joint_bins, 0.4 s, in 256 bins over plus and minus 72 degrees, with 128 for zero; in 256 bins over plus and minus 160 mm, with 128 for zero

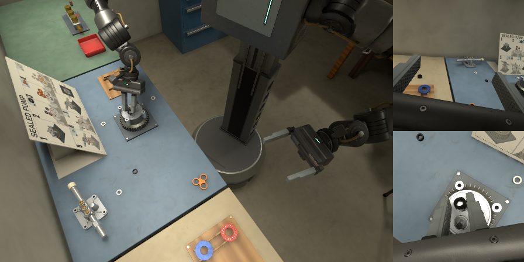R joints 79 48 -106 119 -45 -38 -57, 512 -235 119, 47 21 -86, 40 -92 0, 24. L joints -29 77 -7 133 18 -3 -127, 457 331 305, 84 -54 -7, -55 -84 -5, 110. Torso joints 868. Base. Camera 811 324 868, -43 -32 -84, -61 79 1

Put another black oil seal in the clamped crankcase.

139 113 127 112 100 160 144 16 128 128 128 128 128 128 128 255 128 128 128 128
